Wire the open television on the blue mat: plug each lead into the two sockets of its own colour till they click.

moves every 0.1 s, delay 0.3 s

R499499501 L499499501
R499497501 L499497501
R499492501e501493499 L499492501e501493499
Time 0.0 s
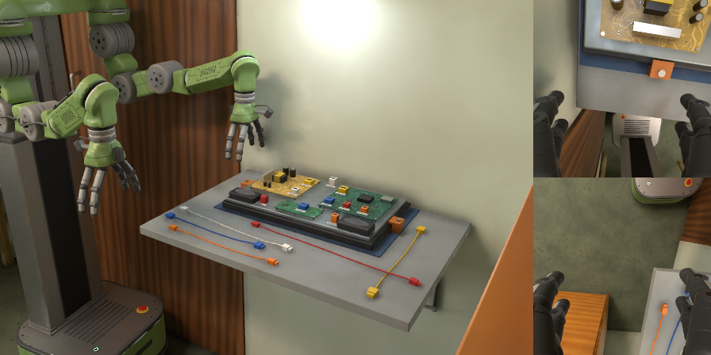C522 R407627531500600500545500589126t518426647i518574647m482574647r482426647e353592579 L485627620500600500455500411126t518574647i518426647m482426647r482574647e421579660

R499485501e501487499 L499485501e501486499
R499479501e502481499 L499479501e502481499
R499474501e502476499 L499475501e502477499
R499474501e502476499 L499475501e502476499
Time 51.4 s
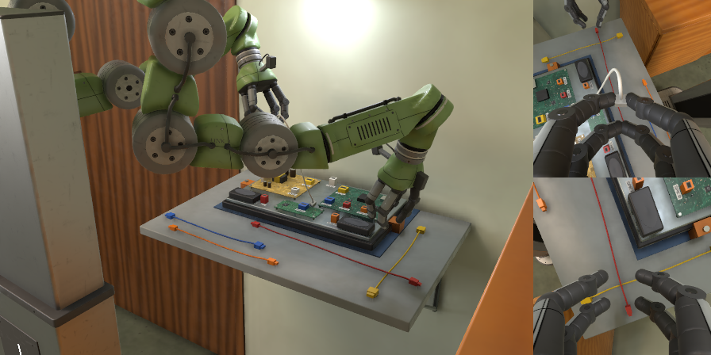C522 R565620492484596521580500560030t519477647i518523647m482523647r482477647e500569460 L504584538531584455417501444006t518509645i518487645m482496645r482504645e422558529

hold
hold
L501495501499501500500
L504490503499502500500
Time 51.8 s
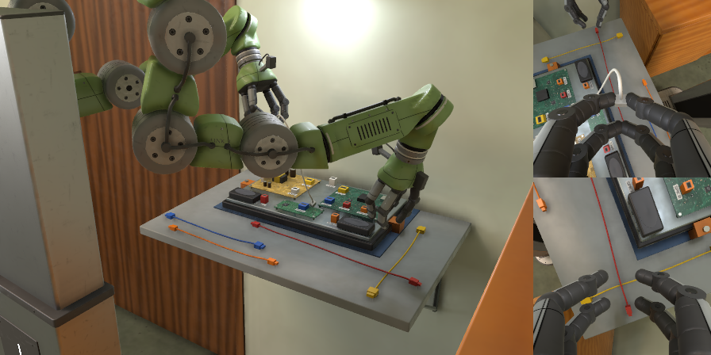C522 R565620492484596521580500560030t519477647i518523647m482523647r482477647e500569460 L504584538531584455417501444006t518509645i518487645m482496645r482504645e422558529

L508484505498503499500
L510481505497504498500
L511479503497505498500e515486511
L511479500497505498500e515486509
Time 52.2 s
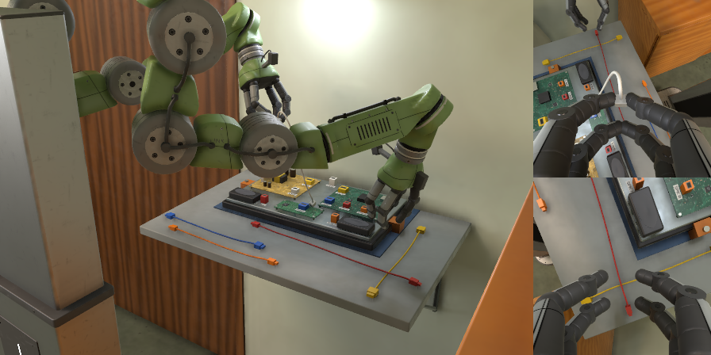C522 R565620492484596521580500560030t519477647i518523647m482523647r482477647e500569460 L506581539530583453416500446006t518509645i518487645m482496645r482504645e424556530

L510479495497505497500e513486507
L509480491497505497500e511487505
L508483487497504498500e512490502
L508486484497504498500
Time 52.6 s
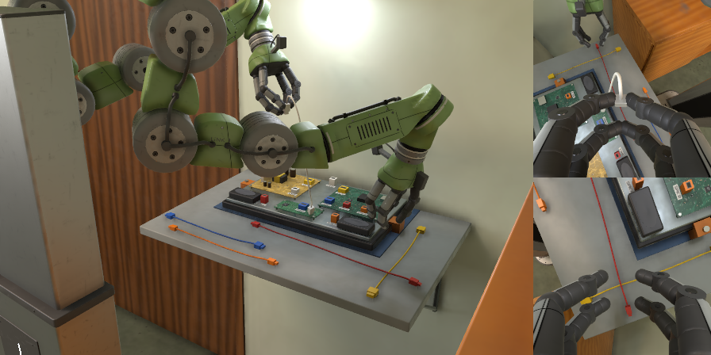C522 R565620492484596521580500560030t519477647i518523647m482523647r482477647e500569460 L511572539528580447412500452006t518509645i518487645m482496645r482504645e430549535

L505492480497504499500
L503496478498504499500
L500500479500503499500
L498502482500502500500
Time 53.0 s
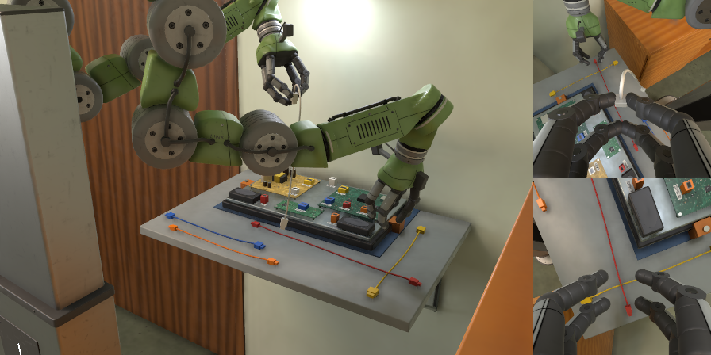C522 R565620492484596521580500560030t519477647i518523647m482523647r482477647e500568460 L515566533527577442409500459006t518509645i518487645m482496645r482504645e435545535

L498502487500502500500
L498502491
L498502495
hold
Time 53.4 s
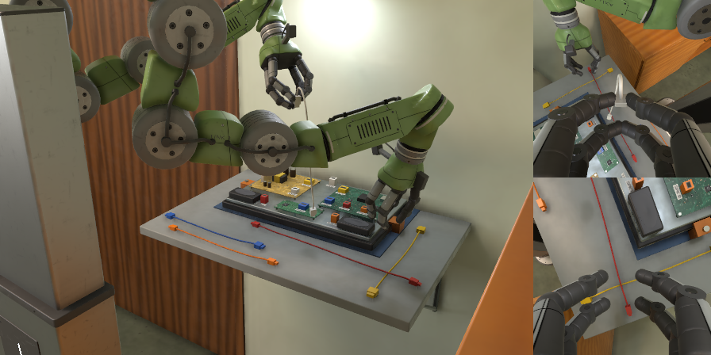C522 R565620492484596521580500560030t519477647i518523647m482523647r482477647e500568460 L516566525524576440407500462006t518509645i518487645m482496645r482504645e435545532

hold
hold
hold
hold
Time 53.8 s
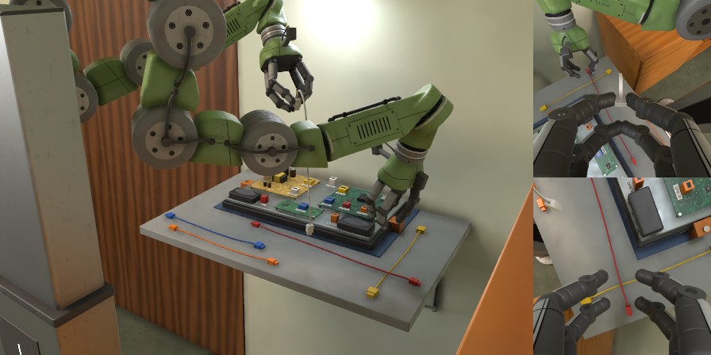C522 R565620492484596521580500560030t519477647i518523647m482523647r482477647e500568460 L516567523524576440407500463006t518509645i518487645m482496645r482504645e435546531

L497498500
hold
hold
hold
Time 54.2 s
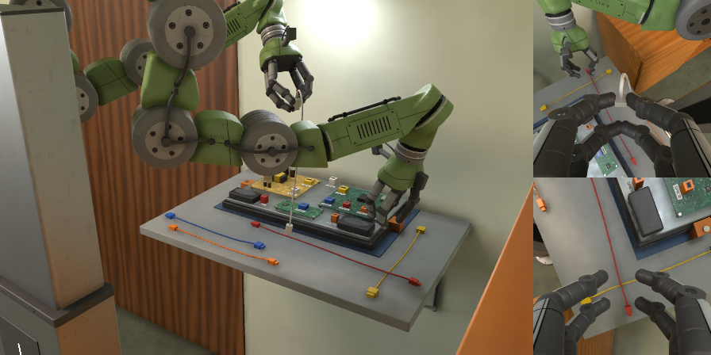C522 R565620492484596521580500560030t519477647i518523647m482523647r482477647e500568460 L516567523524576440407500463006t518509645i518487645m482496645r482504645e435546531

hold
hold
hold
hold
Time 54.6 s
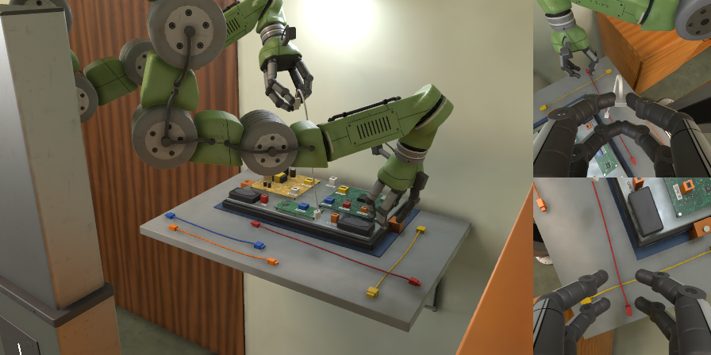C522 R565620492484596521580500560030t519477647i518523647m482523647r482477647e500568460 L516567523524576440407500463006t518509645i518487645m482496645r482504645e435546531

Li500554446
hold
hold
hold
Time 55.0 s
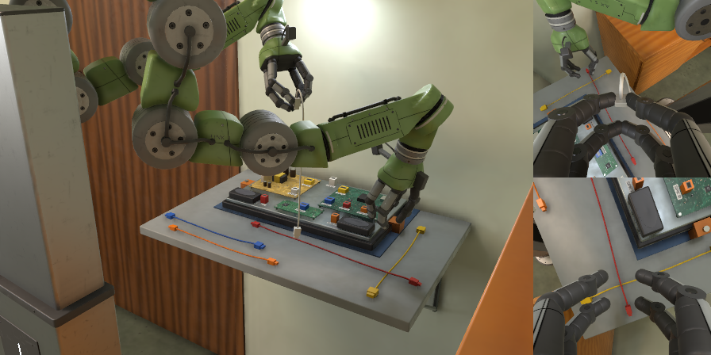C522 R565620492484596521580500560030t519477647i518523647m482523647r482477647e500568460 L516567523524576440407500463006t518509645i518487645m482496645r482504645e435546531

hold
hold
hold
hold
